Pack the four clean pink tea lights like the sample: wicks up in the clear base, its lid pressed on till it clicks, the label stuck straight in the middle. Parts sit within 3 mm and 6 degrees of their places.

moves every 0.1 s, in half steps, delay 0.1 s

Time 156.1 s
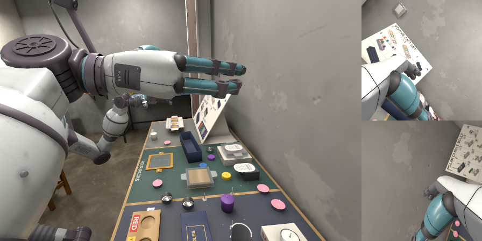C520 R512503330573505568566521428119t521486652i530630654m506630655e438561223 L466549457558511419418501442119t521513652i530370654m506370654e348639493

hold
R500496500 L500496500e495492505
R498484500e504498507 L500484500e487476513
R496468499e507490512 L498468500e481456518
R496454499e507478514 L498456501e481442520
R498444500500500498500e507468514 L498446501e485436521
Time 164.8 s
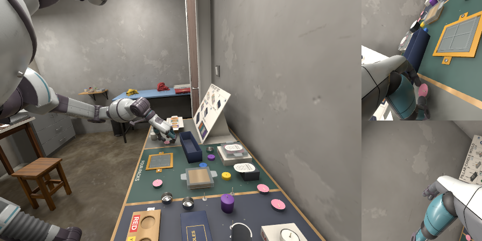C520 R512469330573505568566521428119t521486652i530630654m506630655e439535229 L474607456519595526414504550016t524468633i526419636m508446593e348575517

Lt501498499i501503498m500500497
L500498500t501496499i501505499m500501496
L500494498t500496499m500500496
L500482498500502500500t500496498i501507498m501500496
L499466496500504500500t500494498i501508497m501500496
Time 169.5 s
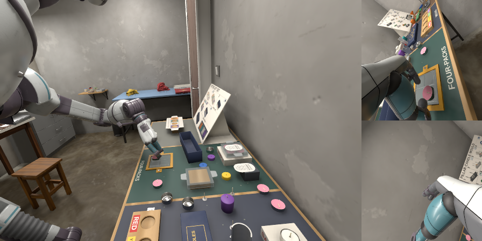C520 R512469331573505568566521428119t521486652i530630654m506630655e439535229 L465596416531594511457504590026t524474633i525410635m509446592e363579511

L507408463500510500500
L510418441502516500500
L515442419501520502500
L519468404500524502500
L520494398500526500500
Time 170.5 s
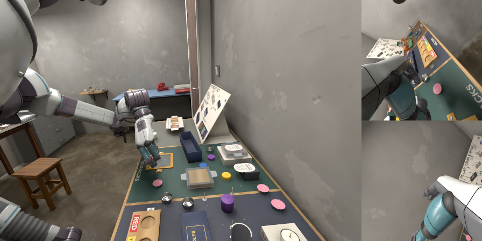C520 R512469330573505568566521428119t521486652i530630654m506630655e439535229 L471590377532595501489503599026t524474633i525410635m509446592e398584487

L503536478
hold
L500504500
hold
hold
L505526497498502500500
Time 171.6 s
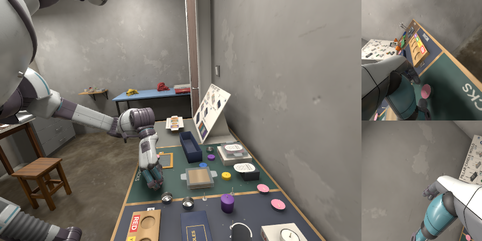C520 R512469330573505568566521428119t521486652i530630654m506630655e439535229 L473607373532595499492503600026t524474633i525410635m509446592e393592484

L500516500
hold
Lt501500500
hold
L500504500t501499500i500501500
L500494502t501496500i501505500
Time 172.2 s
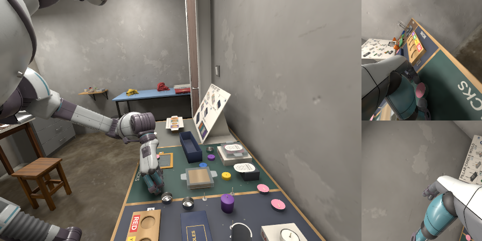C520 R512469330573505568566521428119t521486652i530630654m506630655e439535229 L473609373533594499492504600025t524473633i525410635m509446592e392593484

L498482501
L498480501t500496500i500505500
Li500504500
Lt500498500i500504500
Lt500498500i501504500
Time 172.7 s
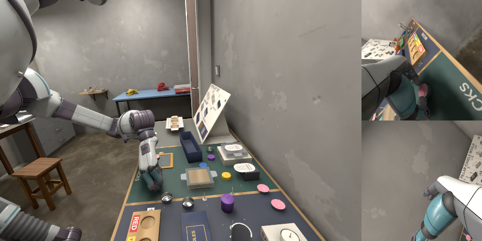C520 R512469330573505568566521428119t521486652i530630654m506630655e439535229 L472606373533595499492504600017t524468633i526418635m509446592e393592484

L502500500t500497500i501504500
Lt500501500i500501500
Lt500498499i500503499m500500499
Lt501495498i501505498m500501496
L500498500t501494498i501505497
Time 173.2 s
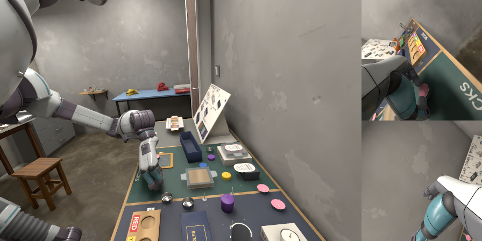C520 R512469330573505568566521428119t521486652i530630654m506630655e439535229 L473606373533595499492504600015t524468633i526419635m509446591e393591484

L500494500t500493498i501508497m500500496
L500486500m500500496
L500474502m500500496
L501448506m500500496
L501424513
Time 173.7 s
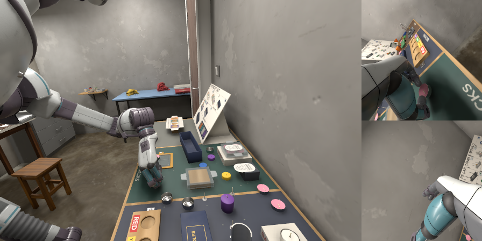C520 R512469330573505568566521428119t521486652i530630654m506630655e439535229 L473600373533594499492504600014t524467634i526419636m509446585e395589485

L502408525500498500500m500500496
L502410542
L503428566500498500500m500500497
L506456588500496502500t501493497m500499498
L507490600501496502500
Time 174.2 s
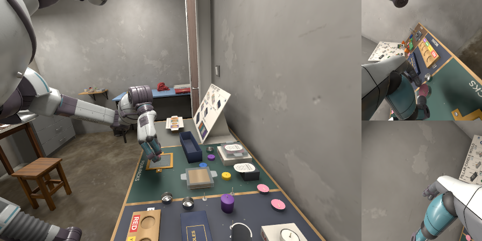C520 R512469330573505568566521428119t521486652i530630654m506630655e439535229 L473581387533594500490504599015t524467634i526419636m509446580e396579493

L507522600502496500500
L506552586m500499499
L505570567500498500500
L502568544
L500554525502498500500
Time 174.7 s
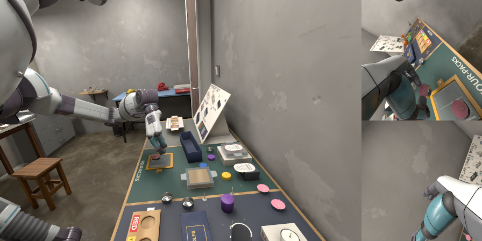C520 R512469331573505568566521428119t521486652i530630654m506630655e439535229 L475593406533595501488503599015t524467634i526419636m509444579e380580503

L500530508
hold
hold
hold
L502516500
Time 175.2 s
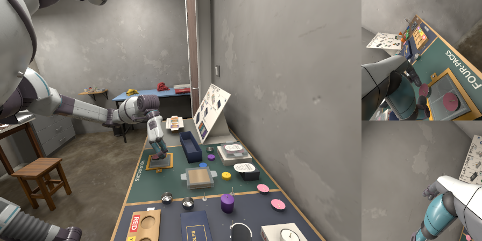C520 R512469330573505568566521428119t521486652i530630654m506630655e439535229 L475597408533595502488503599015t524467634i526419636m509444579e379581504

L504532499498502500500
L504534499
L502524499
L500520500
L500518500
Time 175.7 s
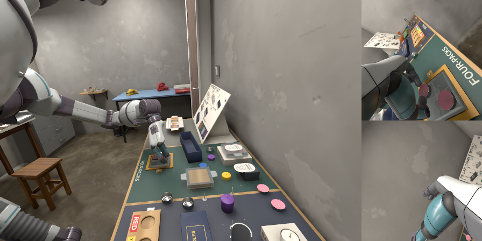C520 R512469330573505568566521428119t521486652i530630654m506630655e439535229 L475604407533595501488503599015t524467634i526419636m509444579e377583503

L500512500
hold
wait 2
Lt500497499i501504499
Lt500501500i500501500
Li500499500
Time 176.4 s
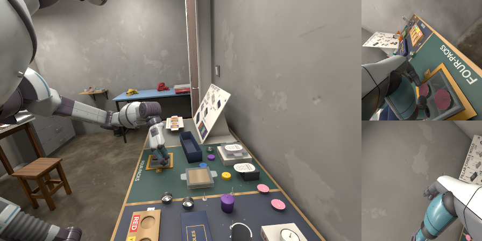C520 R512469330573505568566521428119t521486652i530630654m506630655e439535229 L475605407533594501488503599015t524467634i526419636m509444579e376584503

Lt500501500
Lt500501500i500498500
Lt500504500i499495500m500501506
Lt500507501i499492499m500502509
Lt500505500m500502509
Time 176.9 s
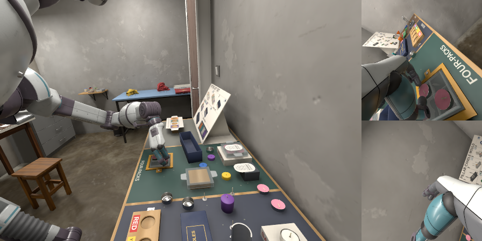C520 R512469330573505568566521428119t521486652i530630654m506630655e439535229 L475605407533594501488503599020t524470634i525415636m509445582e376584503

Lm500500507
Lt500500499m500499505
Lm500499504
hold
L502486499500498500500
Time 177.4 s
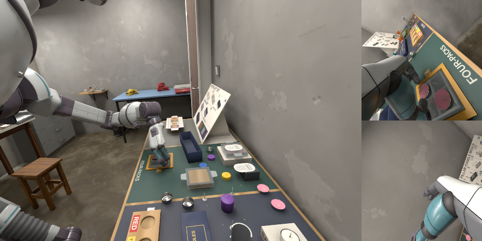C520 R512469330573505568566521428119t521486652i530630654m506630655e439535229 L475605407533594501488503599026t524474633i525410635m509445592e376584503

L505462497500496500500
L512434495500494500500
L519412490500492500500
L533408481500488500500
L550420473500486500500
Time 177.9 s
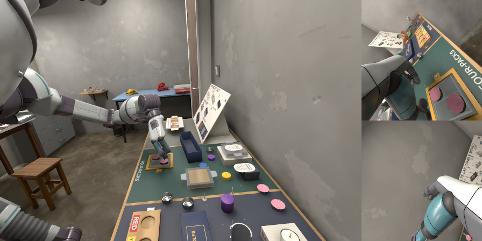C520 R512469330573505568566521428119t521486652i530630654m506630655e439535229 L478591406533594502483504599026t524474633i525410635m509445592e385579501

L567444462500482500500
L580466455502474500500
L588484451502470500500
L594494448500472498500
L597500447500474498500
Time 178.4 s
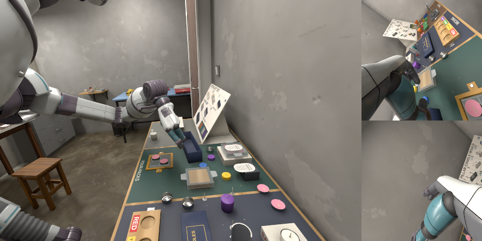C520 R512469330573505568566521428119t521486652i530630654m506630655e439535229 L497580396530595509464503593026t524474633i525410635m509445592e406576487

L599502447501474496500
L597502447501474496500
L597502447501474496500
L597500447501474496500e562478422
L599502447501474496500
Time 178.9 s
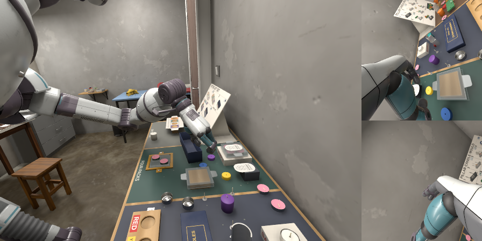C520 R512469330573505568566521428119t521486652i530630654m506630655e439535229 L522580382528595516443502582026t524474633i525410635m509445592e423573466

L599502447501474496500
L597506447500472498500
L594510450501472496500
L587518453501472496500
L580536457501476496500
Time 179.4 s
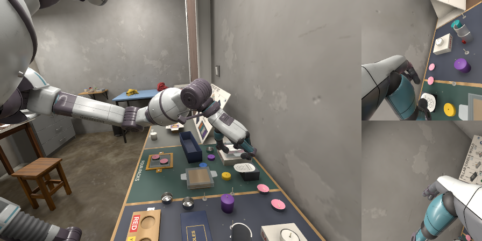C520 R512469330573505568566521428119t521486652i530630654m506630655e439535229 L546581369523594523425502566026t524474633i525410635m509445592e436566443

L575552460501482496500
L563562468501486496500
L546556478501490496500
L526538488501494496500
L509520496
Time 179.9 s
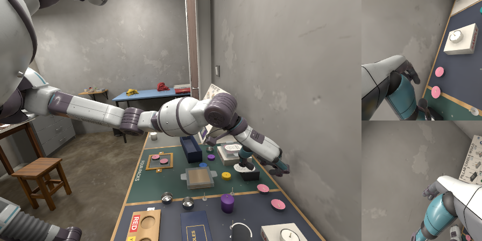C520 R512469330573505568566521428119t521486652i530630654m506630655e439535229 L562593361520594527417502555026t524474633i525410635m509445593e440564427

hold
hold
hold
hold
hold
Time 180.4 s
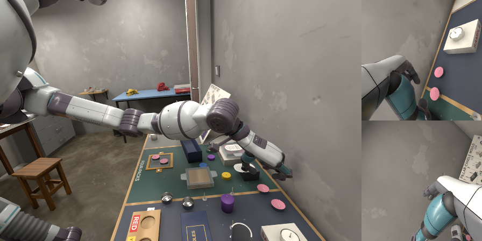C520 R512469330573505568566521428119t521486652i530630654m506630655e439535229 L562594360521594527416503555026t524474633i525410635m509445593e440564427

L502502500
hold
hold
hold
L502526500
L504550501e494516499
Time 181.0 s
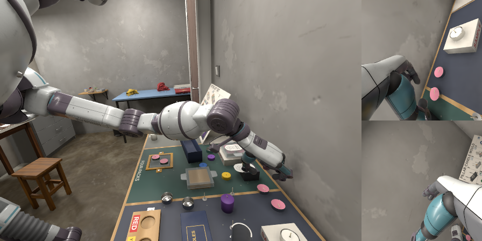C520 R512469330573505568566521428119t521486652i530630654m506630655e439535229 L563595360521594527416503555026t524474633i525410635m509445593e440565427

L504566501e492520498
L504558501
L502546500
L500530500
L500514500
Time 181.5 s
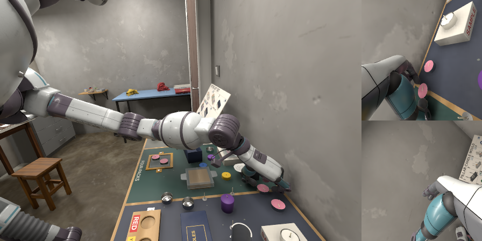C520 R512469330573505568566521428119t521486652i530630654m506630655e439535229 L564609361521594527416503555026t524474633i525410635m509445593e438569425

hold
L500506500
hold
L500504500t500499501i500501501
L500492500t500495501i500505501
L500482500
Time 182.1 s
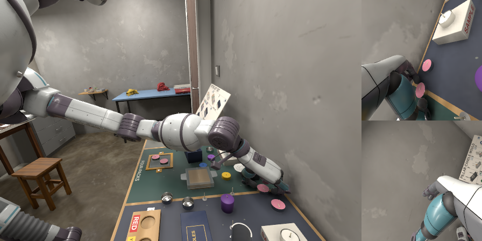C520 R512469330573505568566521428119t521486652i530630654m506630655e439535229 L563609360521594527416503555024t524472633i525411635m509445593e438569425

L500482500i501505500
Li501506500
Lt500498500i501506500
Li500505500
Lt500497500
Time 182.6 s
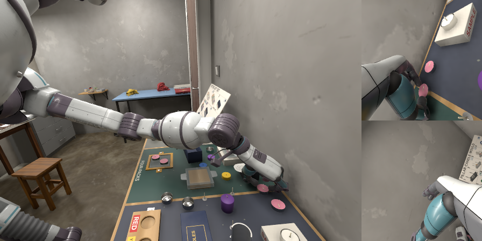C520 R512469330573505568566521428119t521486652i530630654m506630655e439535229 L564606360521594527416503555016t524468634i526419636m509445593e439568426

Lt500499499i500503499
Lt501497497i501505497m500500497
Lt501494497i501507497m500501496
L500498500i501507497
L500494500t500493498i501509497m500500496
L498484500t500493497m500500496
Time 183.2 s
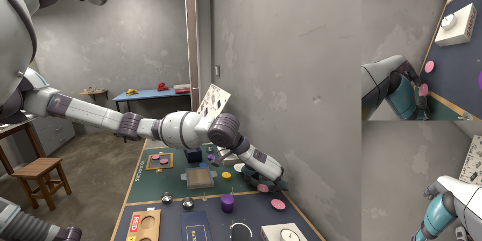C520 R512469330573505568566521428119t521486652i530630654m506630655e439535229 L563606361521594527416503555015t524468634i526419636m509446588e439568426

L496470501m500500496
L493442504m500500496
L486418507500502500500
L470404513i502509496m500500496e505474540
L451412523500502500500
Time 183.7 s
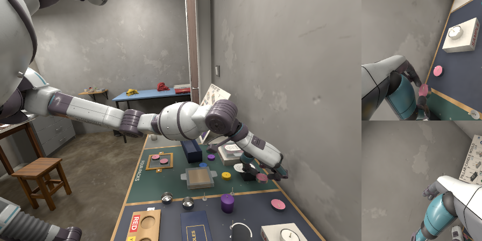C520 R512469330573505568566521428119t521486652i530630654m506630655e439535229 L560590362522594527417504556015t524467634i526419636m509446582e440564431

L430432535500504500500m500499497
L412458543500506502500
L402482549
L398496548501504502500
L398502548501504502500
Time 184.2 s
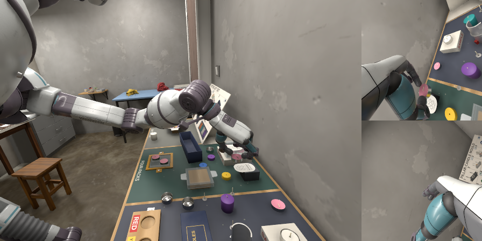C520 R512469331573505568566521428119t521486652i530630654m506630655e439535229 L538580372524594526419505559015t524467634i526419636m509445580e432570450

L396504547501504502500e448530580
L396504549499504504500
L396502549499504504500
L398504550499504504500
L398504548501506502500
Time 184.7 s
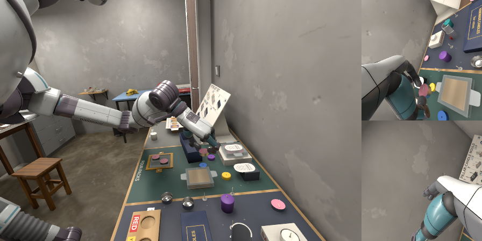C520 R512469330573505568566521428119t521486652i530630654m506630655e439535229 L512580385525594525422505562015t524467634i526419636m509445579e417578470

L398504548
L398502548501504504500
L396504549499504504500
L398506550500506502500e426504571
L398520548501506502500e418504569
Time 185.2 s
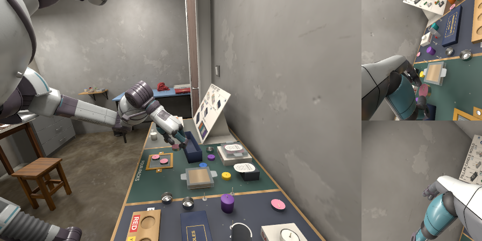C520 R512469330573505568566521428119t521486652i530630654m506630655e439535229 L486580397526594524425505566015t524467634i526419636m509445579e400582488

L405536545e411508565
L415556539499504504500
L426570534
L449566525500502502500
L468552515
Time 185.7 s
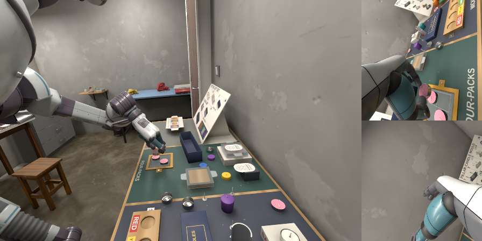C520 R512469331573505568566521428119t521486652i530630654m506630655e439535229 L466593407526594523427504568015t524467634i526419636m509445579e376585501

L486530507
hold
L500502500
hold
hold
hold
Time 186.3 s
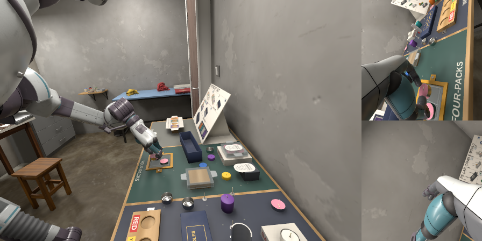C520 R512469330573505568566521428119t521486652i530630654m506630655e439535229 L464597408526594523427504568015t524467634i526419636m509445579e373586503

hold
L500498500
hold
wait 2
L501516502497502497500
L501532504495502495500
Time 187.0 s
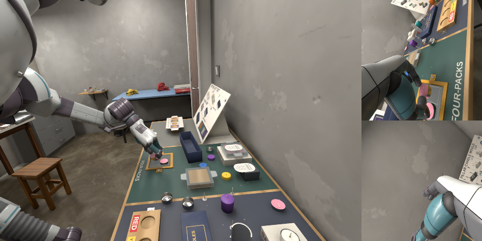C520 R512469330573505568566521428119t521486652i530630654m506630655e439535229 L464597408526594523427504568015t524467634i526419636m509445579e372586503

L501536506495502495500
L499526504
L500520500
L500520498
hold
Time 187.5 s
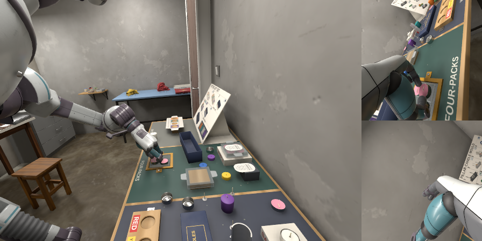C520 R512469330573505568566521428119t521486652i530630654m506630655e439535229 L464604408529594520428508569015t524467634i526419636m509445579e366588504

L500504500
Lt500494498i501510495m500499499
hold
Lt500495498i501508496
Lt500498499i501503499m500501500
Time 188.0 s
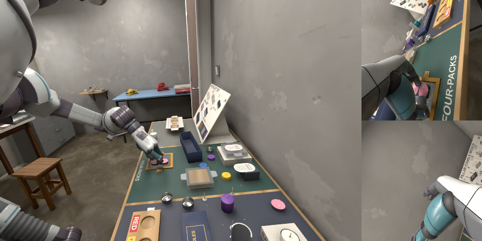C520 R512469330573505568566521428119t521486652i530630654m506630655e439535229 L464605408529594520428508569016t524467634i526419636m509444579e366588504

Lt500500499i500499500m500501501
Lt500501500
Lt500502500i500499500
Li500498500
Lt500504500i500497500
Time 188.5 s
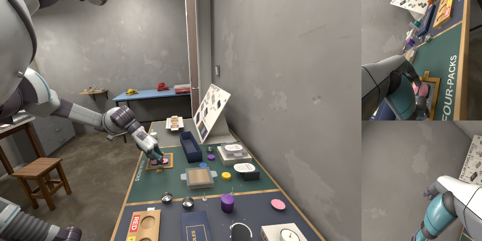C520 R512469330573505568566521428119t521486652i530630654m506630655e439535229 L464605408529594520428508569017t524469633i526418636m509445580e366588504

Lt500507500i499492500m500501503
Lt501509501i499492499m500500507
Lt501508501i499495499m500500507
Lt501506500m500500508
Lm500500507
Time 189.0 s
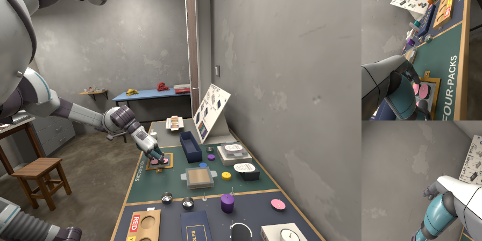C520 R512469330573505568566521428119t521486652i530630654m506630655e439535229 L464605408529594520428508569030t524478634i525410635m509445587e366588504

hold
Lt501500500
L500498500t500498500
L502476499t499496500
L507448497t499496500m500500501
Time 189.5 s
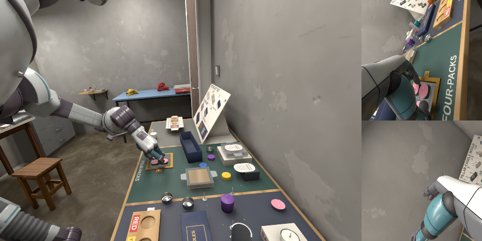C520 R512469331573505568566521428119t521486652i530630654m506630655e439535229 L465604408529594520428508569030t525478633i525410635m509445592e366588504

L514418491t499496500
L526404484t500498500
L546410470
L568428457502500500500
L585456446
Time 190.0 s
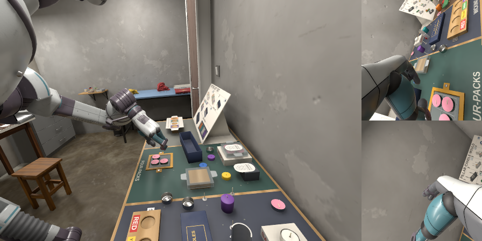C520 R511469331573505568566521428119t521486652i530630654m506630655e439535229 L474583403529594520428508569026t524474633i525410635m509445593e386583497

L594478442502500500500
L596494441
L597498439502500499500e582488433
L597500439
L597500439
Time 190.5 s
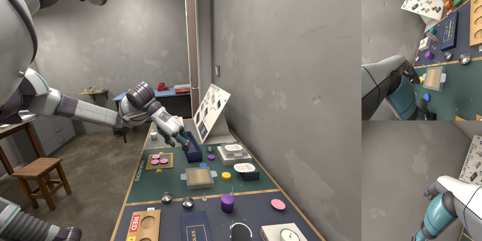C520 R512469331573505568566521428119t521486652i530630654m506630655e439535229 L498580387528593522428506569026t524474633i525410635m509445593e409580479

L597500439500500498500
L598500441
L598500441
L598502441500500498500
L597502439
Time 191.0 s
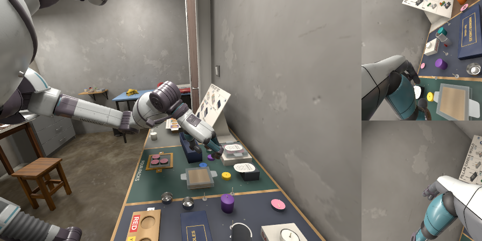C520 R512469330573505568566521428119t521486652i530630654m506630655e439535229 L523580371527593523428505569026t524474633i525410635m509445593e426575459

L599500439503500497500
L599502439
L598502441
L596512441500502498500
L596522443e537458414
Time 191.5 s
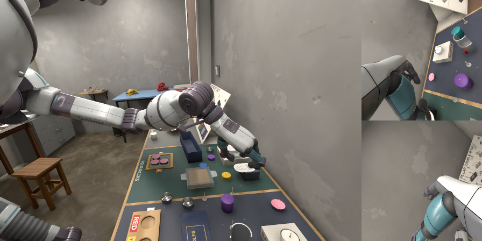C520 R512469330573505568566521428119t521486652i530630654m506630655e439535229 L548580355527593524428503569026t524474633i525410635m509445593e439565436

L589542445e530456425
L579556453501500496500e528446443
L559560467e519454461
L540550481e512468476
L520532492e504488493
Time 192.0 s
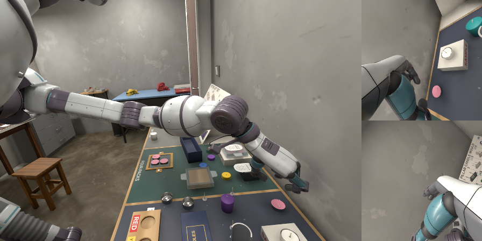C520 R512469330573505568566521428119t521486652i530630654m506630655e439535229 L565592344527593526428502569026t524474633i525410635m509445593e445552421

Le501498502
hold
hold
L502522500e500498502
L506540499e502492500
